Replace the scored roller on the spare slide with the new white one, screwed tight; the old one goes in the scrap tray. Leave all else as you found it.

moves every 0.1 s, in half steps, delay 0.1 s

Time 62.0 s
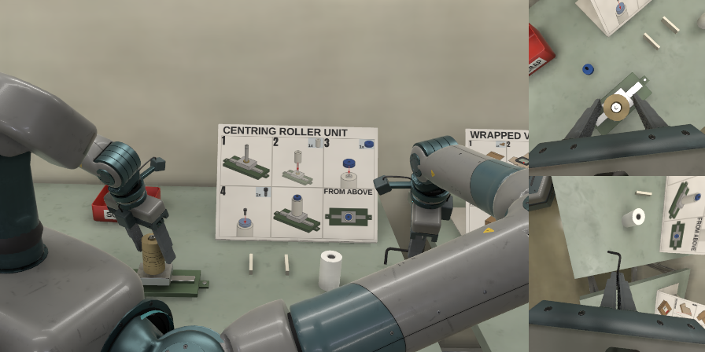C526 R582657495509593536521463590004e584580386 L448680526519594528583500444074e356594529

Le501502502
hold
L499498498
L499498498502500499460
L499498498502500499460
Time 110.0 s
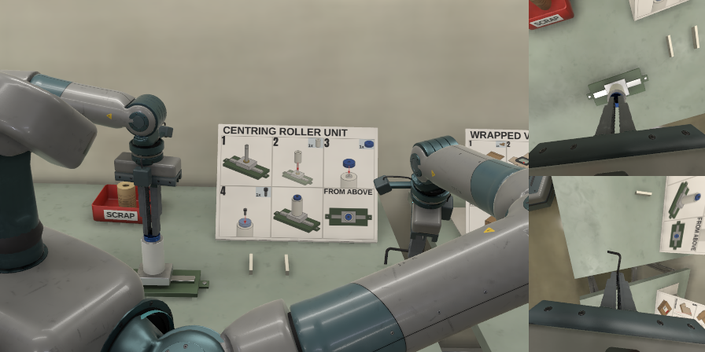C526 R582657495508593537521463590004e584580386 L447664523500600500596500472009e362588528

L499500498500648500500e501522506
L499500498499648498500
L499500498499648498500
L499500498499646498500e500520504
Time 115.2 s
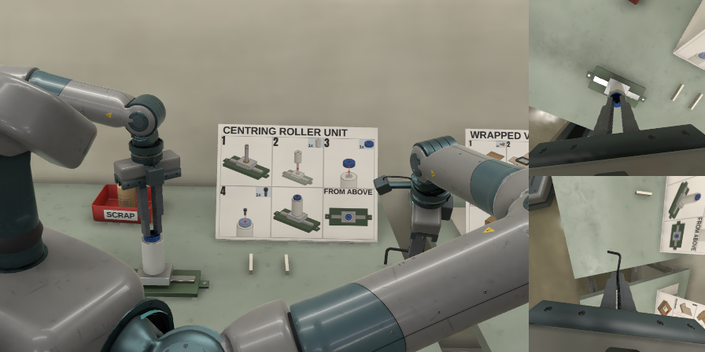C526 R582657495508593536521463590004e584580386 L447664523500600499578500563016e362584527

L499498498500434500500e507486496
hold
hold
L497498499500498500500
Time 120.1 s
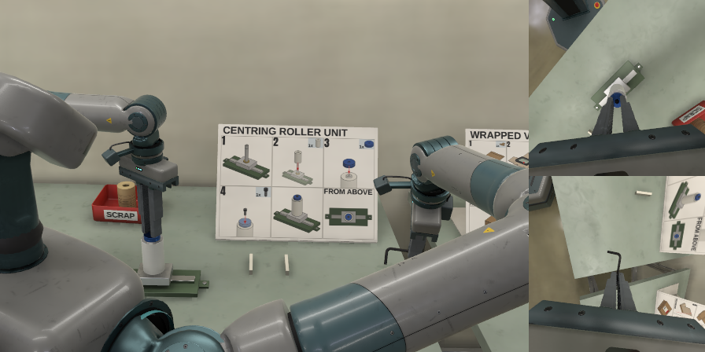C526 R582657495508593536521463590004e584580386 L447664523500600500414500551017e362600531

L499498498500352500500
L499498498500354500500
L498498496500354500500e501482497
L497498499500354500500
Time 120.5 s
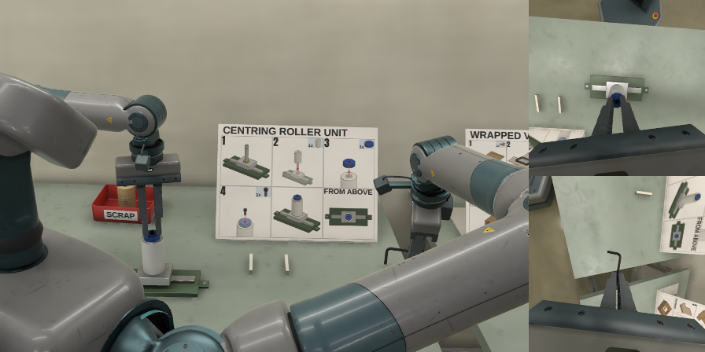C526 R582657495509593536521463590004e584580386 L447664523500600500405500469017e362598531

L497498499500354500500
L499498498500354500500e503482496
L499498498500352500500
L499498498502352499500
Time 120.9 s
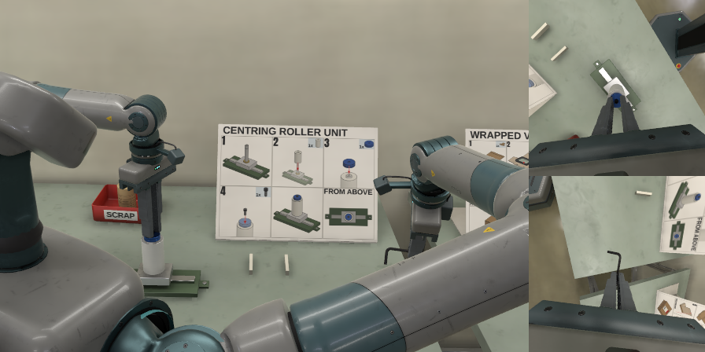C526 R582657495508593536521463590004e584580386 L447664523500600499460499408017e362595530

L497498499500352500500
L497496499500354500500e503482496
L497498499500354500500
L499498498500354500500
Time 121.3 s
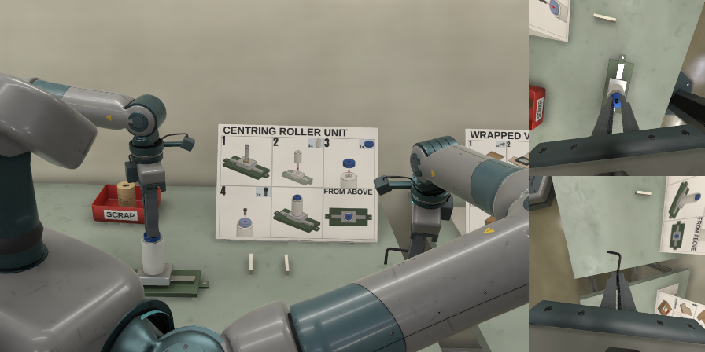C526 R582657495508593536521463590004e584580386 L447664523500600500543500410017e362592529

L498498496500354500500e506478495
L499498498500352500500
L499498498500352500500
L499498498500352500500
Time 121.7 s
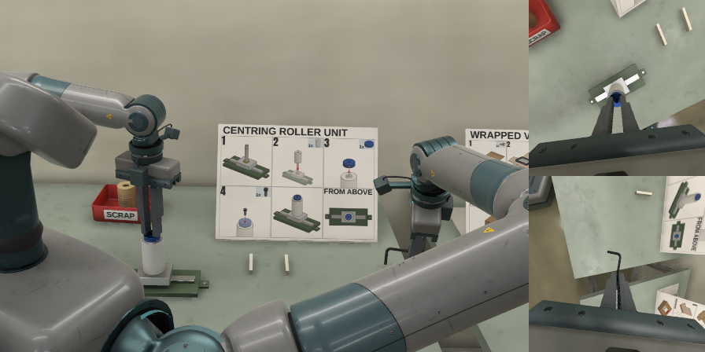C526 R582657495508593536521463590004e584580386 L447664523500600499596500472017e362588528

L497498499500354500500e508478494
L499498498500354500500
L497498499501356502500
L499498498500386500500
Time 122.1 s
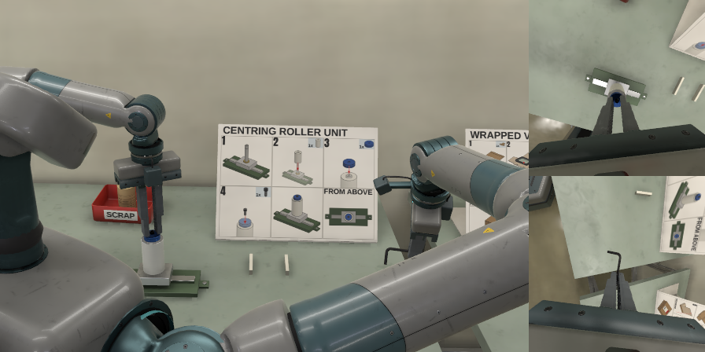C526 R582657495508593536521463590004e584580386 L447664523500600500584500554017e362584527

L499498498500432500500
hold
hold
hold
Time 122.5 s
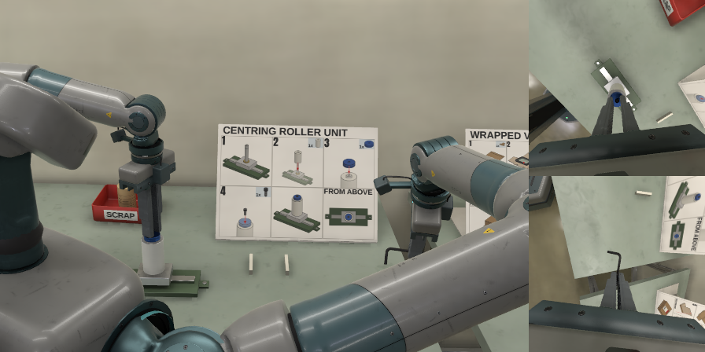C526 R582657495508593537521463590004e584580386 L447664523500600500547500588017e362583527

hold
L497498499500548500484e504504503
L498498501500596500500
L497498499500632500500
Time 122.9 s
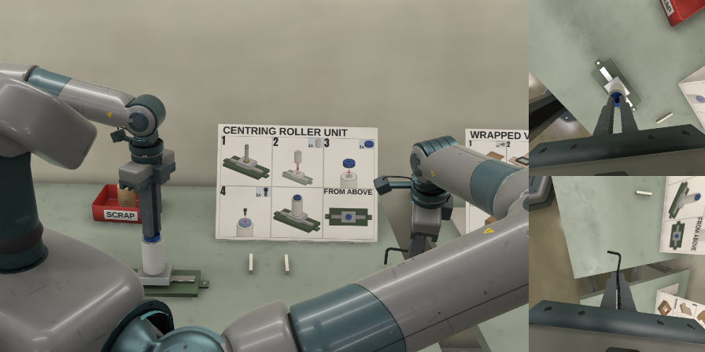C526 R582657495508593536521463590004e584580386 L447664523500600500551500586009e362583527

L497498499500644500500
L497498499500646500500e504522507
L497498499500648500500
L497498499500646500500
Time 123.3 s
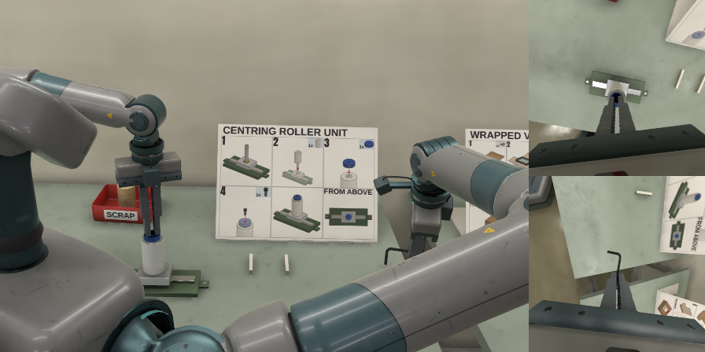C526 R582657495508593536521463590004e584580386 L447664523500600500597500524009e362586528

L497498499500646500500e501520506
L497498499500646500500
L499498498499648498500
L499498498499648498500e501522506
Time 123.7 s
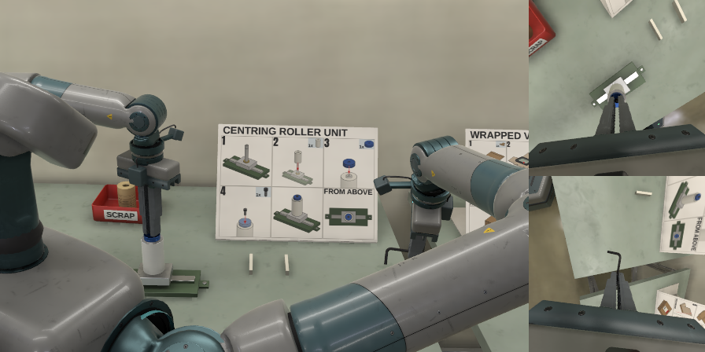C526 R582657495508593536521463590004e584580386 L447664523499600500582500443009e362589529

L499498498499646498500
L499498498499646498500
L499498498499646498500e500520504
L499498498500648500500
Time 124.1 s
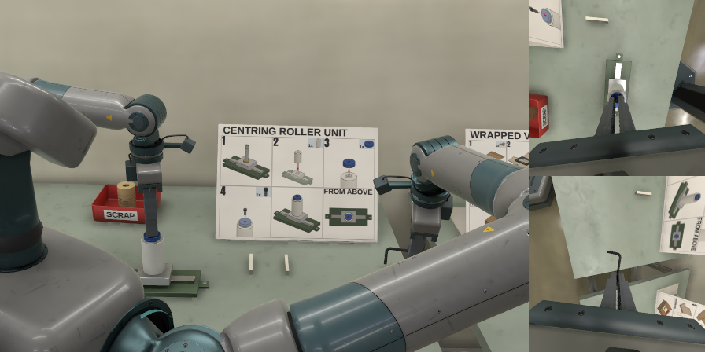C526 R582657495509593536521463590004e584580386 L446664523500600500512500401009e362593530

L499498498500648500500
L499498498500648500500e505518504
L499498498499646498500
L499500498500646500500
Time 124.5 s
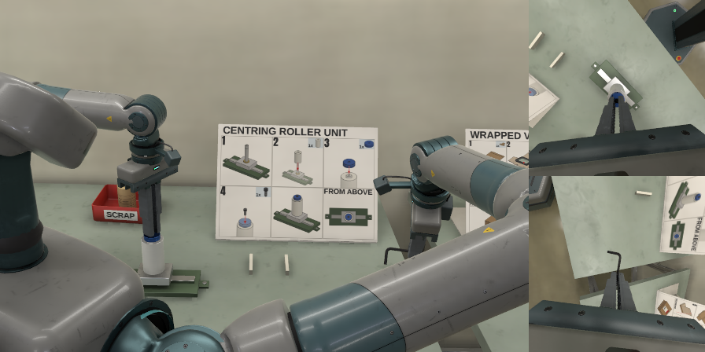C526 R582657495508593536521463590004e584580386 L447664523500600500433500426009e362596530

L499500498500646500500e505518504
L498500496500648500500
L498500496500648500500
L499500498500648500500e502516504
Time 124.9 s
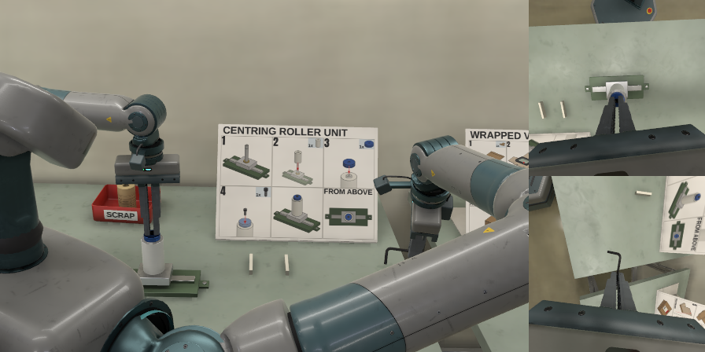C526 R582656495508593537521463590004e584580386 L447664523500600500400500500009e362599531

L497500499500648500500
L498500501500648500500
L499500498500648500500e502516504
L499500498500646500500
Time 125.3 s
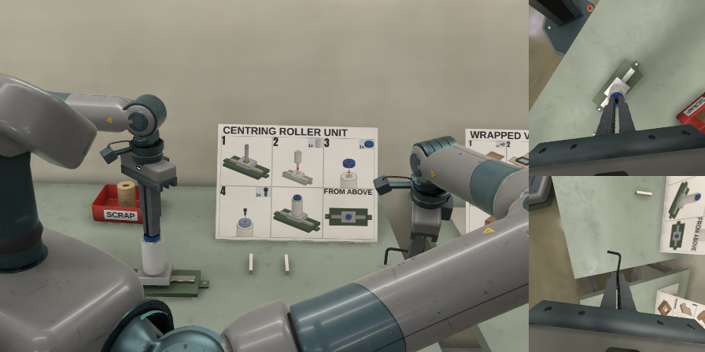C526 R582657495508593536521463590004e584580386 L447664523500600500434500575008e362601531

L499500498502614499500
L499500498500568500500
L499500498499528498500
hold
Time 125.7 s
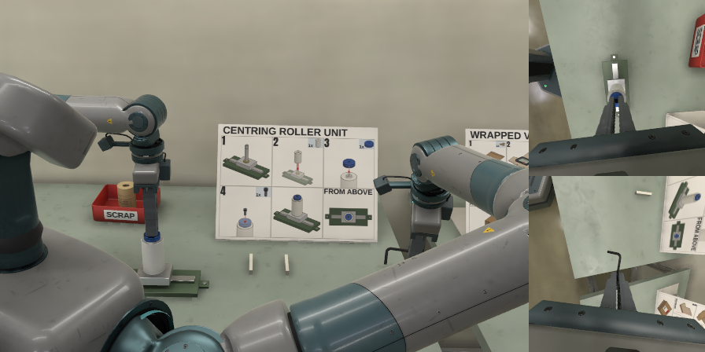C526 R582657495508593536521463590004e584580386 L447664523500600500497500600009e362603532

hold
L497500499500500500500
R493498499503496501500 L497500499500500500540
R474496506506486504500 L497500499500500500540
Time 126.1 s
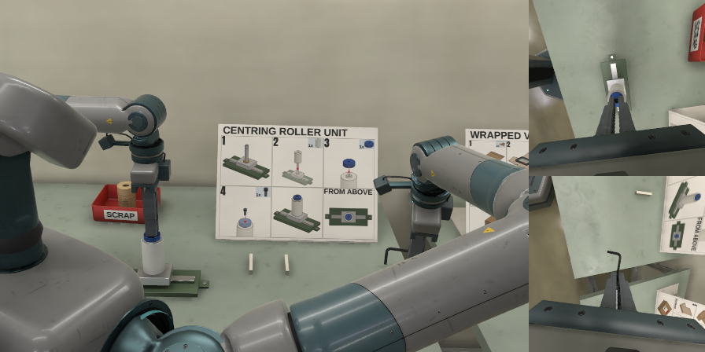C526 R582657495508593536521463590004e584580386 L447664523500600500501500600009e362604532

R449494515511476508500 L497496499503498501540
R413492527514466513500 L497480499507492501500
R385492534516462514500e502516517 L497464504519482502500
R364494538516462514500 L496448509538462503500
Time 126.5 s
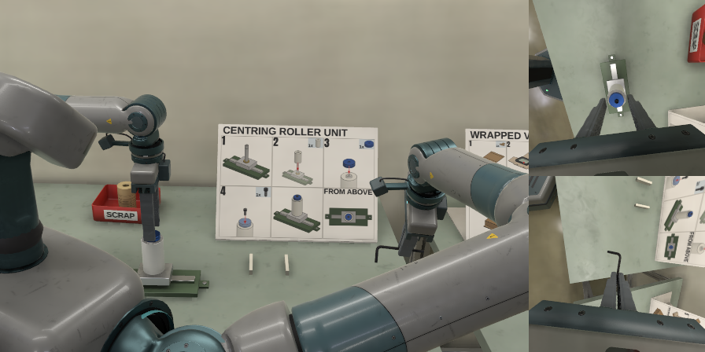C526 R575656498501591541512459590004e585582386 L446664523500600501500499600050e362603532

R357492541517466511500 L492436515557440507500e555424494
R356494540516470510500 L485426519570418514500e586406492
R359492540515474508500 L480418519573402516500e619392482
R361494540515476508500 L474420515566386520500e631362462
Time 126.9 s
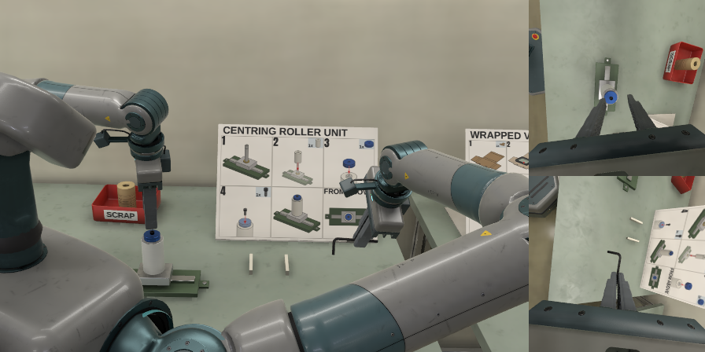C526 R553655505486587548497451587004e584584391 L445655526492596527472472592050e369592531

R357494541515476508500 L467424510555376519500e627338437
R355494540515476508500 L459434507536366513500e595362436
R355492540515476508500 L456448502521360501500e548418458
R353492541517478507500 L457468499509360482500e489474488
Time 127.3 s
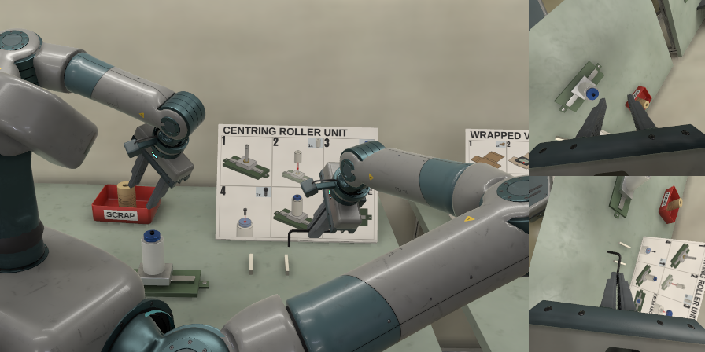C526 R530655512476582553487444582004e581583401 L441642528457581539429443541050e389568523

R352494544517478507500 L461484502502364465500e437504505
R351494542516478505500 L463500507501368450500e386518511
R352494540519478506500 L466510513505372439500e348526506
R354492539519478506500 L467518519513376433500e320536495
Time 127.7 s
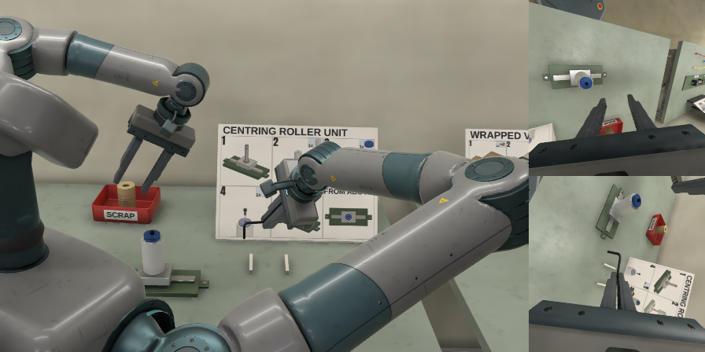C526 R506654520466576556479436574004e575582414 L434639529453588503415455474050e382565521

R354494539522476507500 L466522526519378432500e303544479
R354494539522476507500 L463526537525378431500e296556465
R356496540524474508500 L457528544529376434500e300566451
R362496537529472508500 L449532550532374439500e316576443
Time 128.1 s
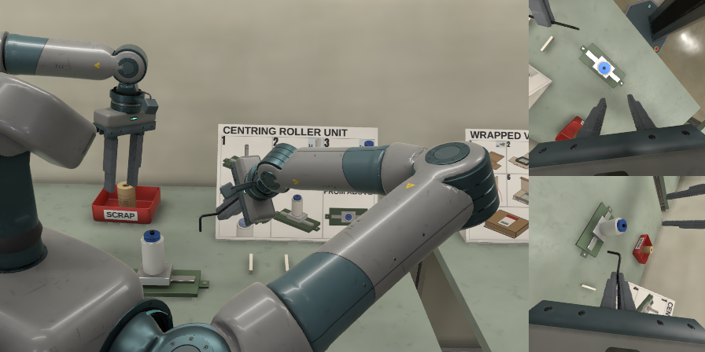C526 R481653527456568559472428563004e567584428 L429642533494599492444490417050e350571519

R373498533533470508500 L441532555530372444500e336582438
R400496524534472510500 L430534560524370450500e361588438
R432496517531476509500 L424534561517372453500e382600445
R463498507522484507500 L421532561507380456500e409602454
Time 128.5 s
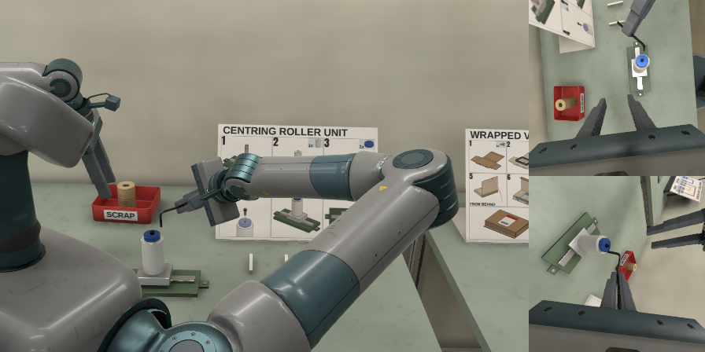C526 R459653533444556561466417545004e560593439 L419648543524595517516514402050e321584509

L424528554501396462500e430584459
R496498497 L438522541496420471500
L455514527496444479500
L475506513498468487500
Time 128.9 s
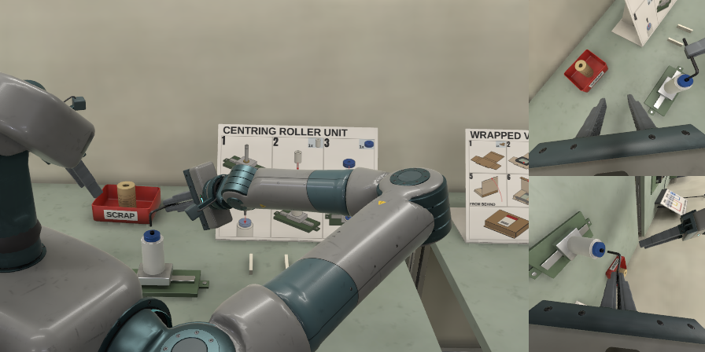C526 R454653535438549561466413534004e561601441 L406654553529589536572504431050e307599501

L491502505500486496500
L497500499
hold
hold
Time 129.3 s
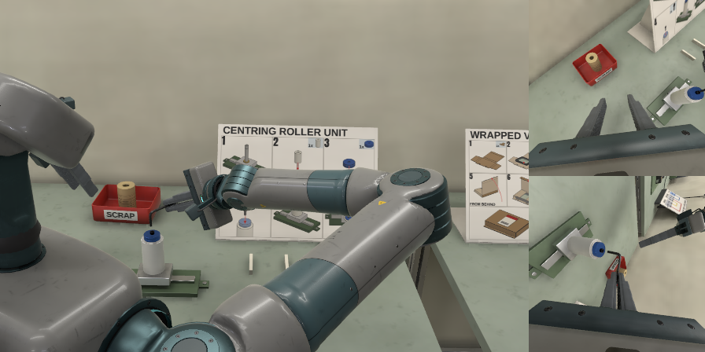C526 R455653535438549561466413534004e561600441 L403655555528588539581500442050e304602500

hold
hold
L503496496
R503498496
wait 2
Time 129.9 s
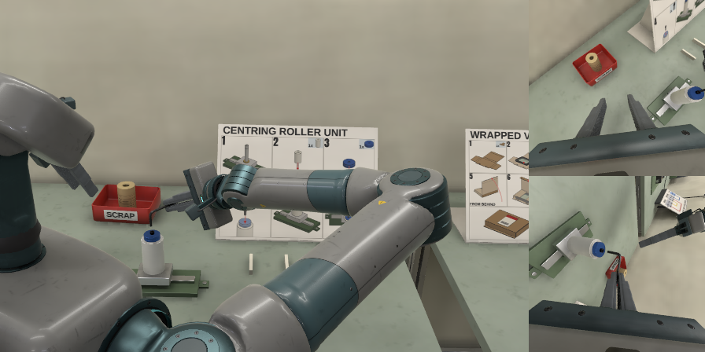C526 R455653535438549561465413534004e561600441 L403655555528588539581500442050e305602500

hold
R500500496
R501506493
R503512492503500501500
R503514492
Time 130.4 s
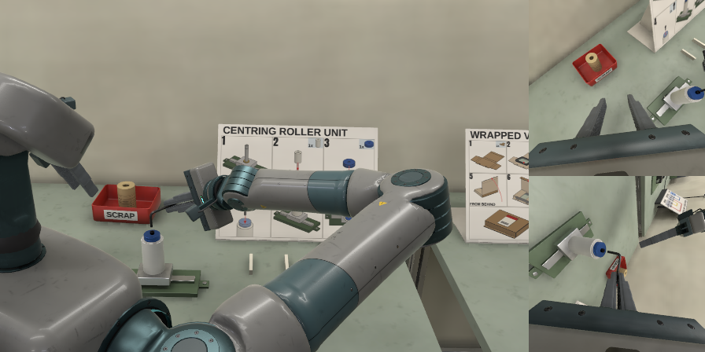C526 R455654534438549561465413534004e561601441 L403655555528588539581500442050e305601500

R504514494
R502512495
R500510496
hold
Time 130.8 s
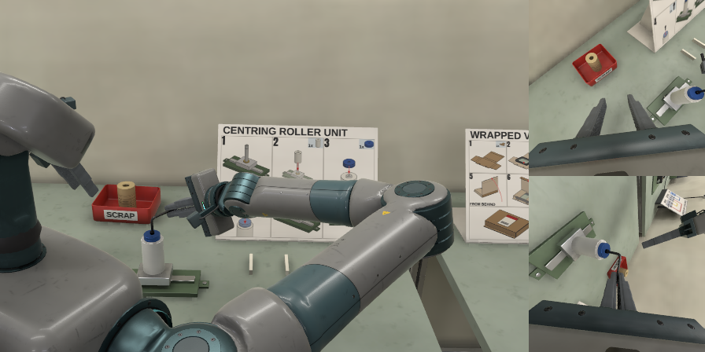C526 R455656534438548562466412533004e562605440 L403655555528588539581500442050e305601500

R501504497
hold
hold
R504500494500506500500
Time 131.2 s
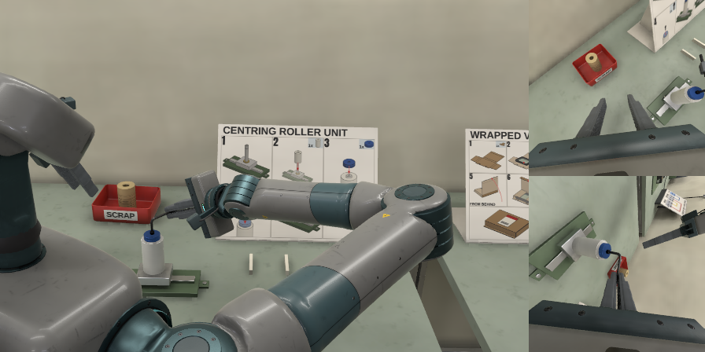C526 R455657534437547562466412533004e563607440 L403655555528588539581500442050e305601500

R506502490500516500500
R509502487500528500500
R513502482499538498500
R512502480499544498500
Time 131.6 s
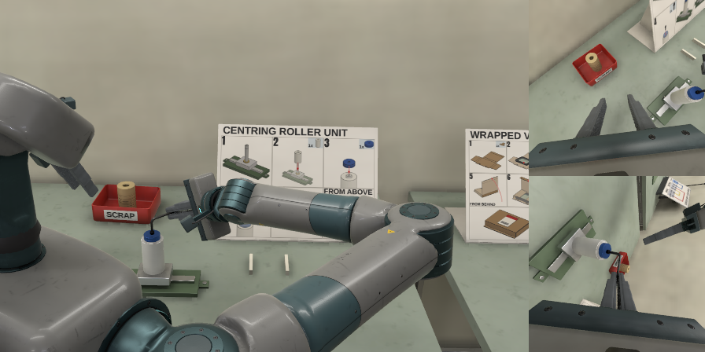C526 R456657533444547568470412537004e564614440 L403655555528588539581500442050e305601500

R514502479500546500500
R513502478498546501500e468548525
R512502476498546501500e461532533
R510502475498546501500
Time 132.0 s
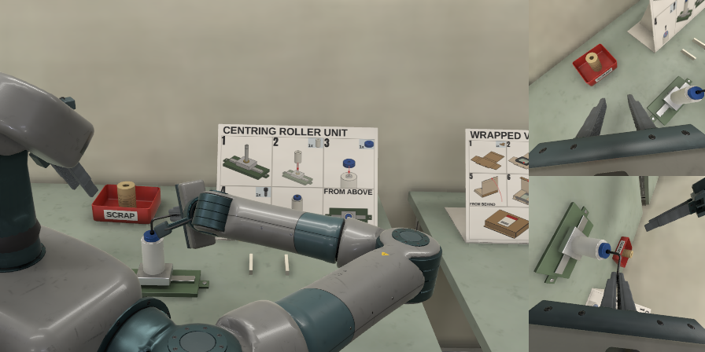C526 R458657530464547581480412543004e561627442 L403655555528588539581500442050e305601500

R510500475498546501500
R508500476498540501500
R506500477496536502500
R504500478497534504500
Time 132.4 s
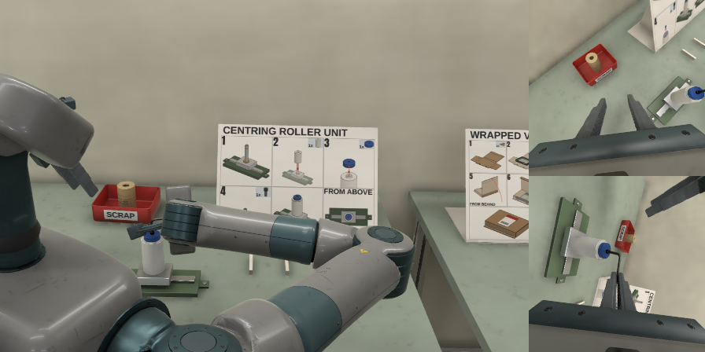C526 R460657528486547587491412546004e553631449 L403655555528588539581500442050e305601500

R503500476497536504500
R502502474499540503500e428488548
R502500472499544503500e417468553 L500496496
R502500472498542501500e423452551
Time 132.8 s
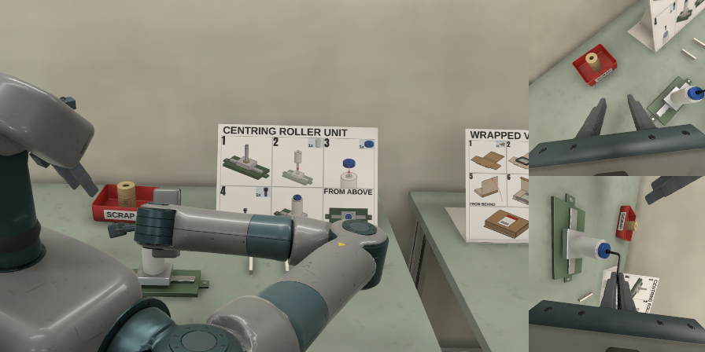C526 R460657525503547588501411547004e544632455 L403655555528588539581500442050e305601500

R501500475496536502500e431450542
R499500480497524504500e453468526
hold
hold
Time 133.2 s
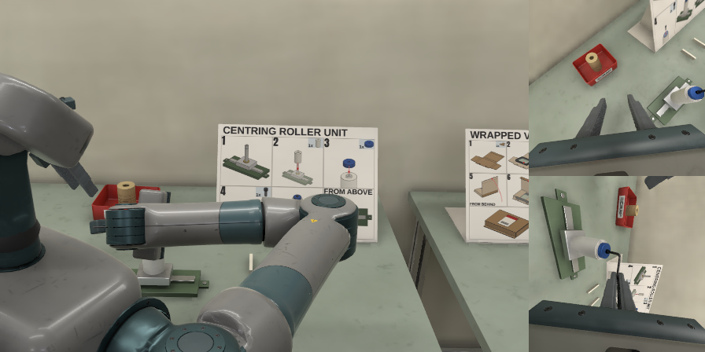C526 R460657522519547586509412546004e532623463 L403655555528588539581500442050e305601500

hold
R499500489499502503500
hold
R499500494498496501500e512490496
R500498500497484499500e529460487
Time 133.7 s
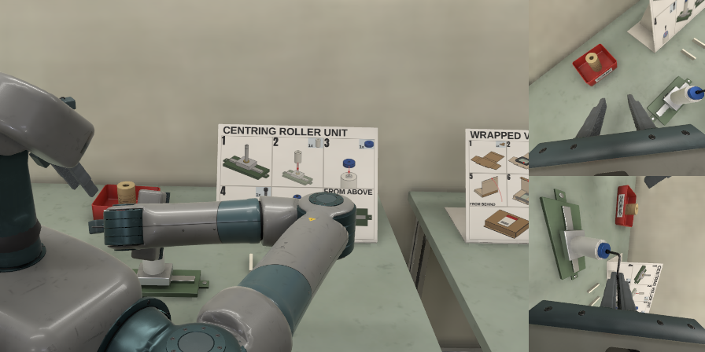C526 R460657522520547586509412546004e531623463 L403655555528588539581500442050e305601500

R500492504497478499500e537448481
R501484506497478499500
R500476504500486500500
R501472502500496504500
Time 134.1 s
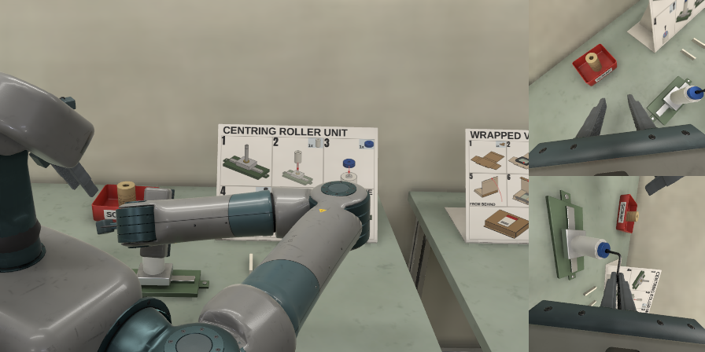C526 R461656523511548587504412548004e536616461 L403655555528588539581500442050e305601500

R503478501498506519500
R507486501495518539500
R514500502493530557500
R524508503492540572500
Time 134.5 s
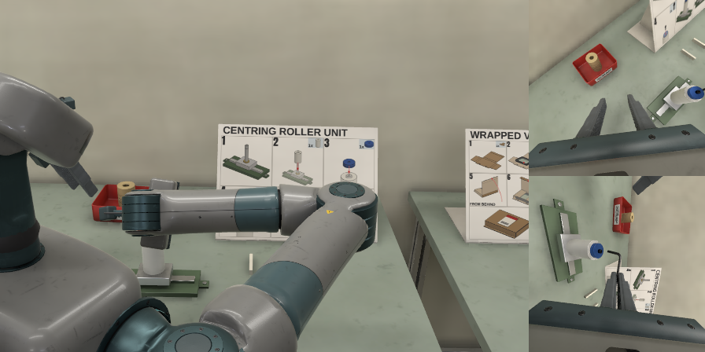C526 R461653524509551586517414549004e539616459 L403655555528588539581500442050e305601500

R533518508491546579500
R542526512490550581500
R550532515491552579500
R558538517491554579500
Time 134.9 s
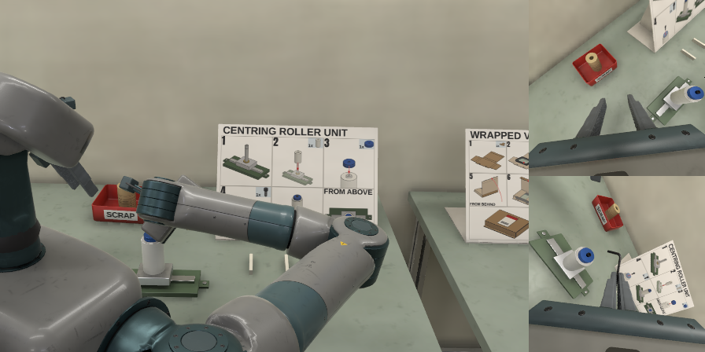C526 R466656526506559581564436542004e543631456 L403655555528588539581500442050e305601500

R565544518490556577500
R572548522487558576500
R574552523486560574500
R575554524485562573500
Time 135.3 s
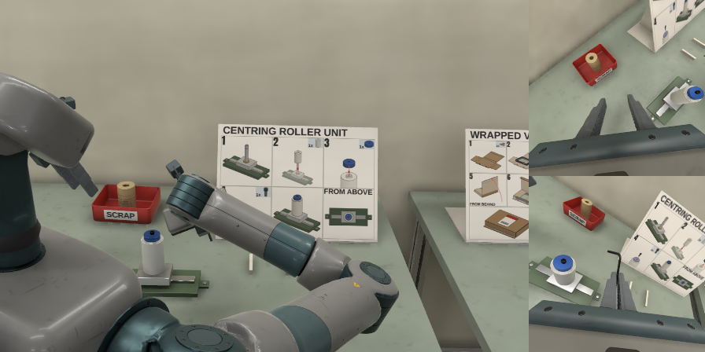C526 R477664529503567575595475518004e547648449 L403655555528588539581500442050e305601500

R575556524486564570500e502576461
R577556524485566568500e497570463
R577556524484568566500
R574554523482568565500
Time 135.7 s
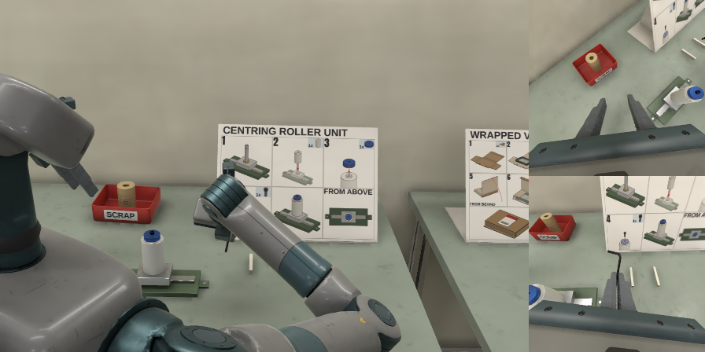C526 R490673534500574568597516482004e548661441 L403655555528588539581500442050e305602500

R569554521483570563500
R564550519482570561500
R557546516481572559500
R551542512480574557500e473526500
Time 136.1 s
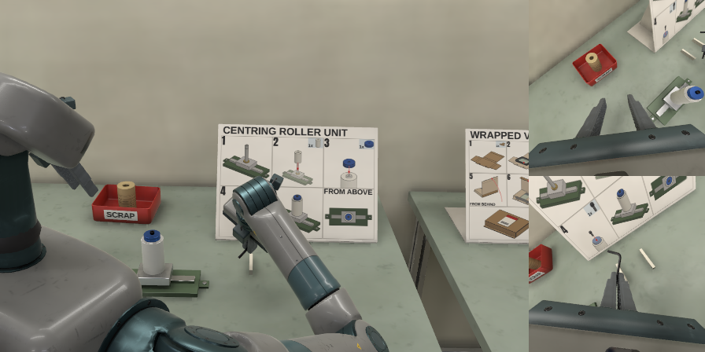C526 R501682538497580560570544444004e545671438 L403655555528588539581500442050e305602500

R540536509481576555500e483510506
R530530507479576551500e483502511
R521522503482566543500e493492513
R513516500484552535500e497490511
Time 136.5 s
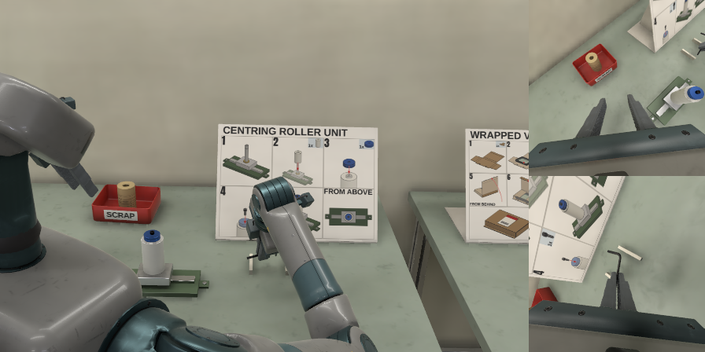C526 R508689540495585552523551417004e541675438 L403655555528588539581500442050e305602500

R508508498489536523500
hold
hold
hold
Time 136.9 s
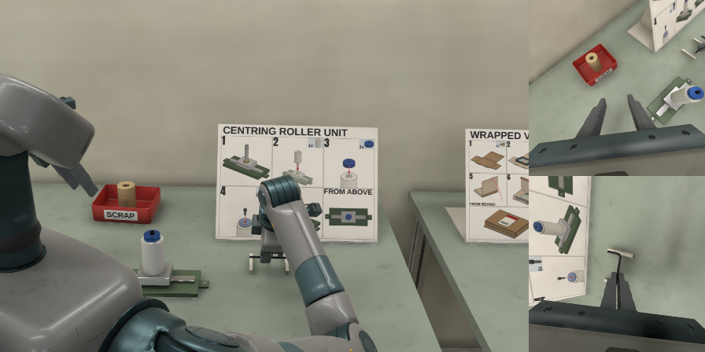C526 R509691540493588547499548412004e541674439 L403655555528588539581500442050e305602500

hold
R501506497504500498500
R499516498505500497500
R499522498
R499520498504498500500
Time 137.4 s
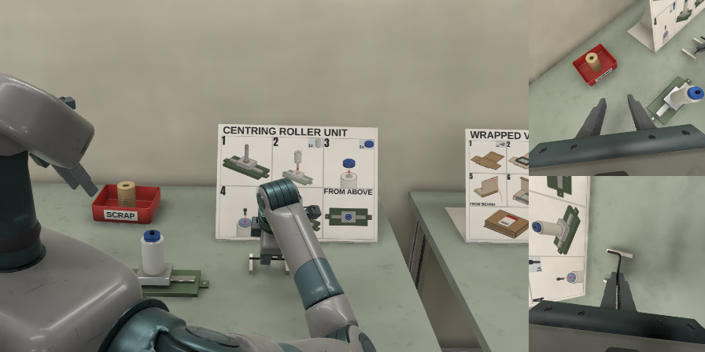C526 R509692540494587549499549413004e541674438 L403655555528588539581500442050e305602500

R501518497
R502514499
hold
R501504497
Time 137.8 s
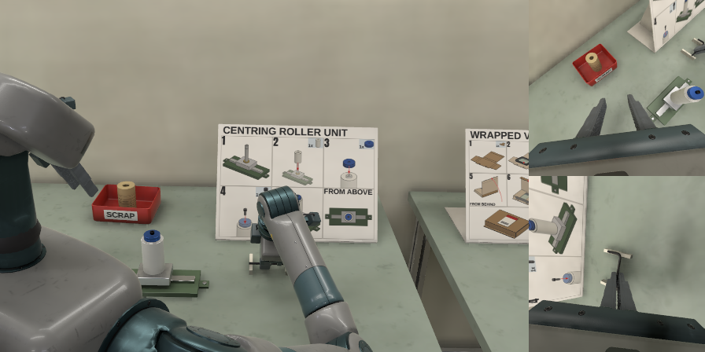C526 R509695540493586550500550413004e541677436 L403655555528588539581500442050e305602500

hold
hold
R501498497500500500511
hold
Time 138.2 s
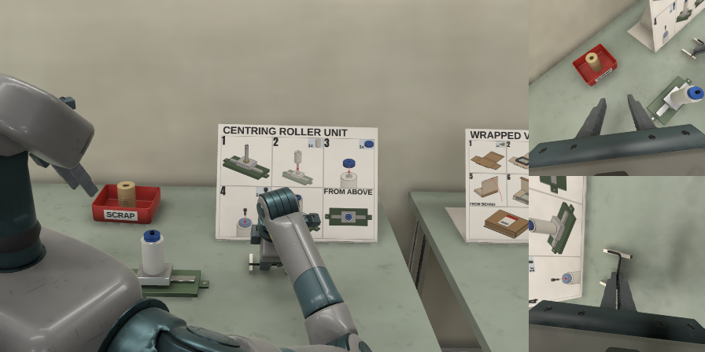C526 R509696540493586550500550414004e540677436 L403655555528588539581500442050e305602500

hold
R501498497
R501496497
R503490492
R502478486
R503466479
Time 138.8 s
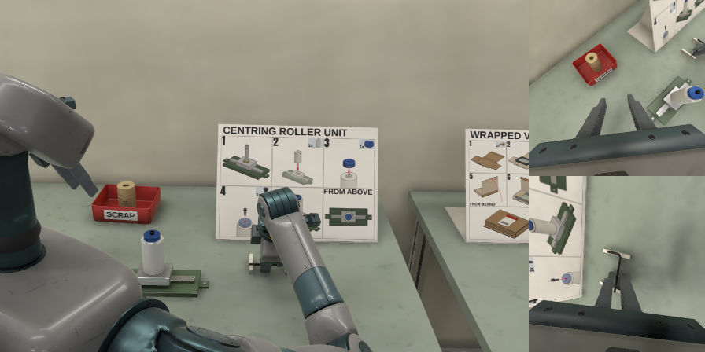C526 R509696540493586550500550413015e541677436 L403655555528588539581500442050e305602500

R504456473
R503458476e518482500
R503466479e521478501
R503478487
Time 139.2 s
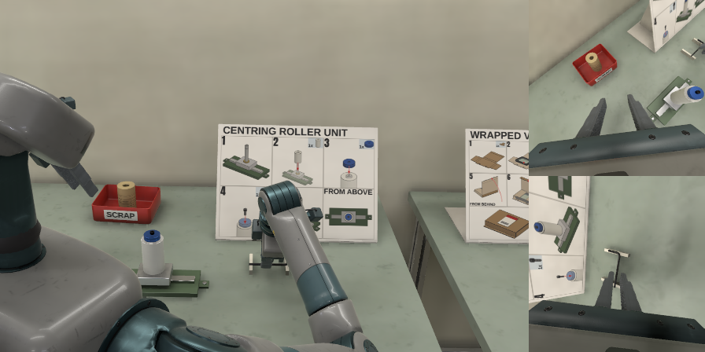C526 R510690536494586550500550414015e543675436 L403655555528588539581500442050e305602500

hold
hold
hold
R500480491500500500540
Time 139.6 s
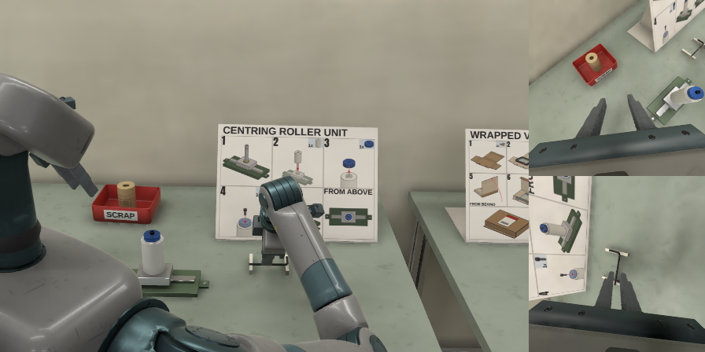C526 R510687535493586550500550413015e545673436 L403655555528588539581500442050e305602500

R502458486500500500540e520468508
R503426479502500499540e535444511
R504408473500500500540e548422514
R502410474500500500536e545422513
